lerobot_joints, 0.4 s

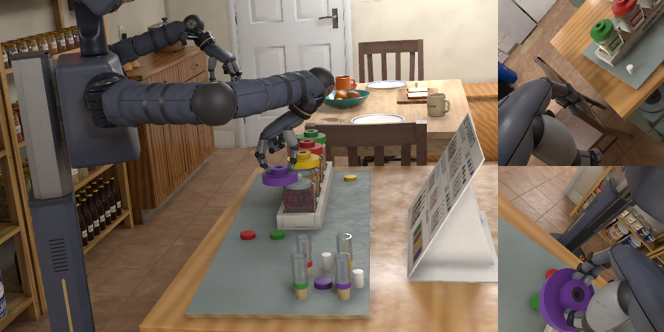R joints 97 56 -98 88 124 -109 -122, 441 -318 192, 0 0 -100, -93 37 0, 37, tips 15 20 124, 24 71 126, 6 72 125, -10 42 57, -22 42 51. L joints 141 88 -124 104 111 -71 -24, 462 411 285, 1 0 -100, -76 64 -1, 56, tips 16 -11 124, 23 -82 126, 6 -82 125, -10 -40 66, -21 -39 59. Torso joints 677. Base. Camera 29 -1897 669, 20 94 -28, 97 -23 -8
{"right_j1.pos": 96.6, "right_j2.pos": 56.1, "right_j3.pos": -97.6, "right_j4.pos": 88.1, "right_j5.pos": 124.5, "right_j6.pos": -109.4, "right_j7.pos": -122.0, "right_grip.pos": 38, "right_thumb_x.pos": 14.8, "right_thumb_y.pos": 20.4, "right_thumb_z.pos": 124.3, "right_index_x.pos": 24.2, "right_index_y.pos": 71.4, "right_index_z.pos": 125.8, "right_middle_x.pos": 6.4, "right_middle_y.pos": 72.4, "right_middle_z.pos": 125.4, "right_ring_x.pos": -10.2, "right_ring_y.pos": 41.7, "right_ring_z.pos": 56.6, "right_little_x.pos": -21.7, "right_little_y.pos": 41.8, "right_little_z.pos": 51.3, "left_j1.pos": 141.0, "left_j2.pos": 87.6, "left_j3.pos": -124.3, "left_j4.pos": 103.7, "left_j5.pos": 110.6, "left_j6.pos": -71.3, "left_j7.pos": -24.4, "left_grip.pos": 58, "left_thumb_x.pos": 15.6, "left_thumb_y.pos": -11.3, "left_thumb_z.pos": 124.4, "left_index_x.pos": 23.3, "left_index_y.pos": -81.9, "left_index_z.pos": 125.5, "left_middle_x.pos": 6.2, "left_middle_y.pos": -82.1, "left_middle_z.pos": 125.4, "left_ring_x.pos": -9.7, "left_ring_y.pos": -40.3, "left_ring_z.pos": 66.3, "left_little_x.pos": -21.0, "left_little_y.pos": -39.1, "left_little_z.pos": 59.3, "t1.pos": 676.6, "forward.pos": 0.0, "left.pos": 0.0, "turn_left.pos": 0.0}

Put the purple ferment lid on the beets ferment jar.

{"right_j1.pos": 104.4, "right_j2.pos": 35.7, "right_j3.pos": -108.8, "right_j4.pos": 74.1, "right_j5.pos": 126.1, "right_j6.pos": -113.6, "right_j7.pos": -141.6, "right_grip.pos": 23, "right_thumb_x.pos": 15.8, "right_thumb_y.pos": 36.2, "right_thumb_z.pos": 121.4, "right_index_x.pos": 23.2, "right_index_y.pos": 63.6, "right_index_z.pos": 124.3, "right_middle_x.pos": 6.2, "right_middle_y.pos": 64.5, "right_middle_z.pos": 123.4, "right_ring_x.pos": -10.6, "right_ring_y.pos": 42.0, "right_ring_z.pos": 56.3, "right_little_x.pos": -21.1, "right_little_y.pos": 41.1, "right_little_z.pos": 51.9, "left_j1.pos": 141.2, "left_j2.pos": 87.4, "left_j3.pos": -124.1, "left_j4.pos": 103.7, "left_j5.pos": 110.7, "left_j6.pos": -71.6, "left_j7.pos": -24.1, "left_grip.pos": 58, "left_thumb_x.pos": 16.1, "left_thumb_y.pos": -11.3, "left_thumb_z.pos": 124.3, "left_index_x.pos": 22.9, "left_index_y.pos": -81.9, "left_index_z.pos": 125.5, "left_middle_x.pos": 6.3, "left_middle_y.pos": -82.0, "left_middle_z.pos": 125.3, "left_ring_x.pos": -9.8, "left_ring_y.pos": -40.4, "left_ring_z.pos": 65.8, "left_little_x.pos": -20.8, "left_little_y.pos": -39.1, "left_little_z.pos": 59.4, "t1.pos": 674.6, "forward.pos": 0.0, "left.pos": 0.0, "turn_left.pos": 0.0}
